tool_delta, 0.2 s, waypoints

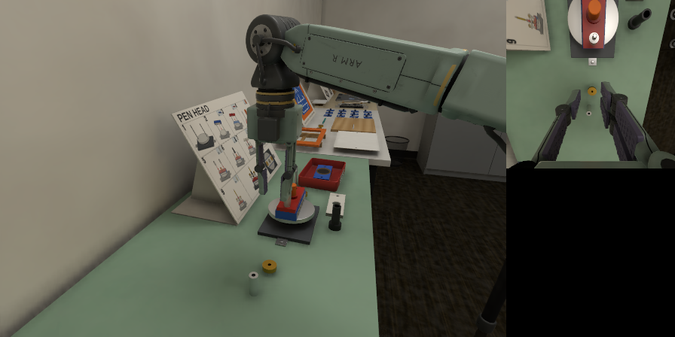R 36 228 467, 1 100 0, 94 0 -34, 31. Camera 1186, -1 38 92, 100 2 0

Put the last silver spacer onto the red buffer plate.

R453497535500499500500
